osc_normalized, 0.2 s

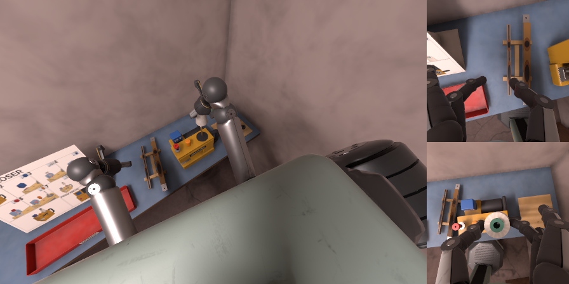R 554 -165 357, 50 6 -86, 15 -99 2, 41, tips 0 -31 145, 23 78 145, 0 28 146, -23 78 145. L 526 266 202, 41 -4 -91, -10 -99 0, 40, tips 0 30 145, 23 -102 129, 0 -28 146, -23 -103 129. Base. Camera 116 -28 843, 48 -22 -85, -41 -91 0

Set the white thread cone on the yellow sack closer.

[-0.021, 0.028, -0.037, 0.009, 0.007, 0.026, 0.59, 0.000, 0.000, 0.000, 0.000, 0.000, 0.000, 0.000, 0.000, 0.000, 0.000, 0.000, 0.000, 0.000, 0.000, 0.000, 0.000, 0.000, 0.000, 0.36, 0.000, 0.000, 0.000, 0.000, 0.000, 0.000, 0.000, 0.000, 0.000, 0.000, 0.000, 0.000, 0.000, 0.000, 0.000]
